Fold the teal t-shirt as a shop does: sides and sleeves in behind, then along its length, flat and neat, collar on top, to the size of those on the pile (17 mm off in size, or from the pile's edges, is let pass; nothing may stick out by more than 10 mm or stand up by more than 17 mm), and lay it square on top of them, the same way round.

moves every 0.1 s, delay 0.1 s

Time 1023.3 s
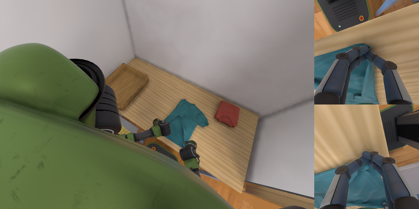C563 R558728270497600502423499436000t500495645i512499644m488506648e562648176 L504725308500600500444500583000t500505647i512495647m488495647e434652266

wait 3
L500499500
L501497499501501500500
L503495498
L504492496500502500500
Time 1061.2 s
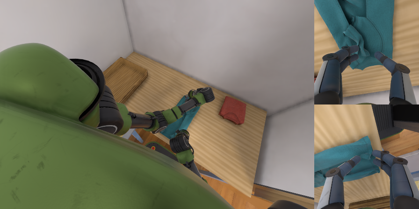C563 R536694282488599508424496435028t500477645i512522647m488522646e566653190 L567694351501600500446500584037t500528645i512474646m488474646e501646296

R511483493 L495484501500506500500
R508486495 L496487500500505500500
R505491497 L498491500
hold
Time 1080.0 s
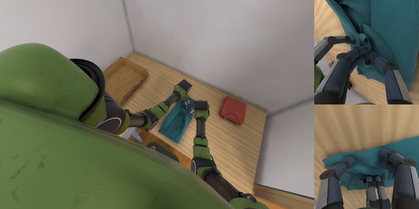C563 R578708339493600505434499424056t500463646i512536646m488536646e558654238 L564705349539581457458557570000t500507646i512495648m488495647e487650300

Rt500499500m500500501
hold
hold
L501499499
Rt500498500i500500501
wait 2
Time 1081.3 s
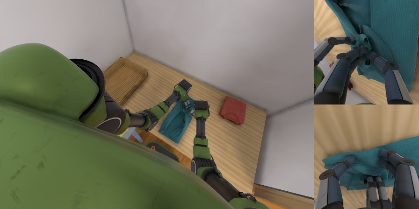C563 R578708339493600505434499424056t500463645i512536647m488536646e558654238 L563705348538581456459557571000t500507646i512495648m488495647e487650300

L493498499500504499500
Rt500499500 L493498500500504499500
L493498500500504499500
Ri500500499 L493499500500504500500
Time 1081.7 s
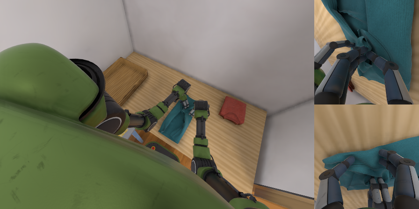C563 R578708339493600505434499424056t500463645i512536647m488536646e558654238 L561705348537581454463558573000t500507646i512495648m488495647e486651299

Rm500499500 L492499499500504500500
L492499499501504500500
L492498499501504499500
L494498499500504499500
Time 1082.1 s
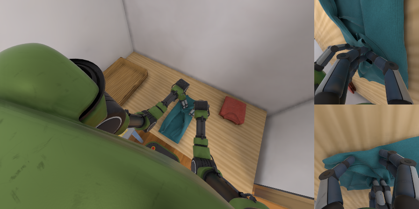C563 R578708339493600505434499425056t500463645i512536646m488536646e557654238 L558704348535581453467558575000t500507646i512495648m488495647e485651299

Ri500500501 L495499499500503499500
Rt500499501m500500501 L496499499500502500500
hold
hold
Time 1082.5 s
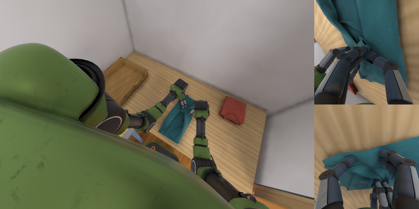C563 R578708339493600505434499424056t500463645i512536647m488536647e558654238 L556704348534581452470558576000t500506646i512495648m488495647e484652298

hold
L499499500t500477487i500520490m500517491
Rt500499500m500500499 Lt500489493i500508494m500506495
L498499501t500507498i500492498m500492499
L498499501t500515500i500485499m500485500
L497498501t500517501i500484500m500484501
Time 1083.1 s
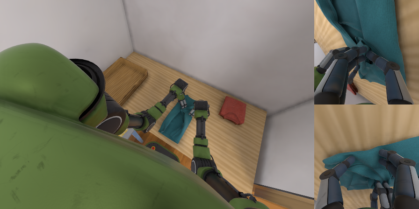C563 R578708339493600505434499424056t500463646i512536647m488536646e557654238 L556704348533581452470558576000t500509644i512492646m488491645e484652298

Lm500489501
L498499500t500504500i500495500m500496500
L498499501i500499500
L498498501t500499500m500501500
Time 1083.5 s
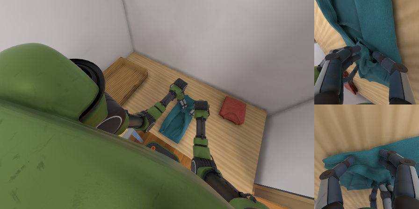C563 R578708339493600505434499424056t500463646i512536647m488536646e558654238 L555704349533581452470558576028t500523645i512478646m488478647e483652299

L497497502
R499500498 L493495505
R499499498 L489492509501501500500
R499496496500500501500 L486489510501503500500
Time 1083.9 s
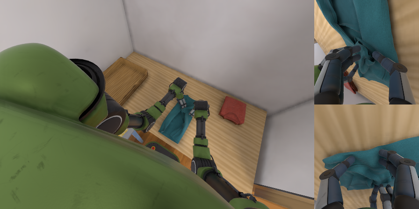C563 R578708339493600505434499425056t500463646i512536647m488536646e557654238 L554703350533581452470558576026t500522645i512478646m488479647e483652299

R500491494 L485487510503505500500
R500485490501501502500 L485486507504508501500
R500481488 L485485504505510501500
R500479486501502502500t500501500 L485485502506512501500
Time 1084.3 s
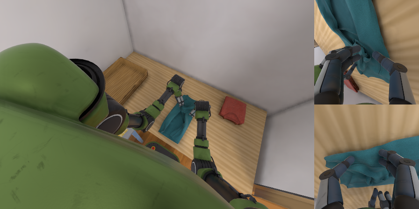C563 R578704337491600505434498425057t500462646i512536647m488536646e557654236 L548698353530583452476555580026t500522645i512478646m488479647e482652299

R500478485 L485485501506513501500
R500478486501502502500 L485485501506513502500
R500478486501502502500 L485484501506512502500
R500480486 L486485501506512501500
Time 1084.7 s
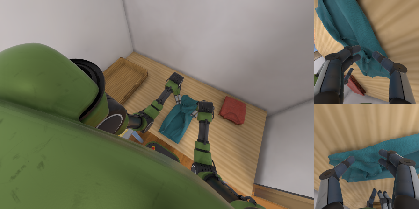C563 R578697332490599507433498426056t500463646i512536647m488536646e557655232 L543693354521587455487548587026t500522645i512478646m488479647e480652298

R500481487500502501500 L487486501506511501500
R499486490 L490490501504508501500
R499491494500501501500 L494493500503505501500
L497497500
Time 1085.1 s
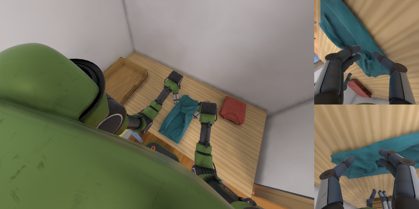C563 R578691328489599507431497428056t500463646i512536647m488536646e557656229 L539689355515590458497543590026t500522645i512478646m488479647e479653297

R500498499
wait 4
R500499498
hold
hold
hold
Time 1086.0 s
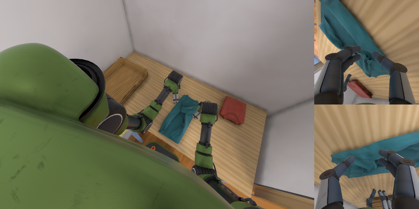C563 R578690328488599507431497428056t500463646i512536647m488536646e557656229 L538689355514590459498542591026t500522645i512478646m488479647e479653297

L500499498
L500500496
R501499499 L500501492499498500500
R501499498 L501501487499497500500
R502498497 L502502481499495500500
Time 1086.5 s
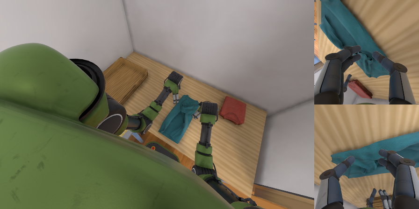C563 R578690328488599507431497428056t500463646i512536647m488536646e557656229 L538689354515590458497542591026t500522645i512478646m488479647e479653296

R502498496 L502503475499493500500
R502497496 L502504471499491500500
R502497496501500499500 L502505468499491500500
R502497496 L503505468499491500500
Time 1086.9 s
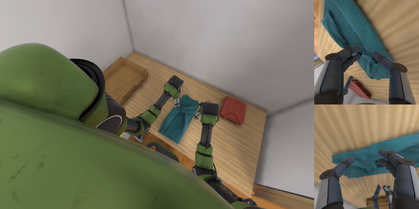C563 R579690327488599507431497428056t500463646i512536647m488536646e557656228 L539690346518589459489543590026t500522645i512478646m488479647e476655291

R502498496 L503505468499491500500
R503498496 L503504468498491500500
R503498496 L503505467498490501500
R503498496 L504506468498490500500
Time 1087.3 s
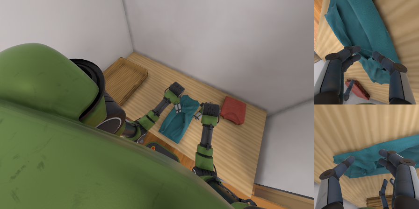C563 R580689326489599508431498428056t500463646i512536647m488536646e557656227 L541692335523589460480545587026t500522645i512478646m488479647e471656285

R503497495 L505509470499489500500
R504497494 L507512472499487500500
R505498492 L509516474498486500500
R506498492 L510518475498485501500
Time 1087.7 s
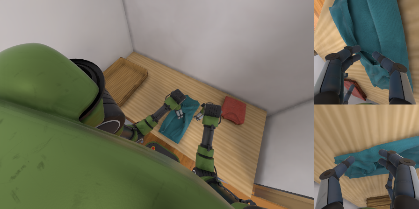C563 R581688325489599508431498428056t500463646i512536647m488536646e557656226 L543696325528588462467546583026t500522645i512478646m488479647e467657279

R507498492 L511519476498485501500
R507497492 L512518476499487500500
R506498493 L513517476499490500500
R506498494 L514514477
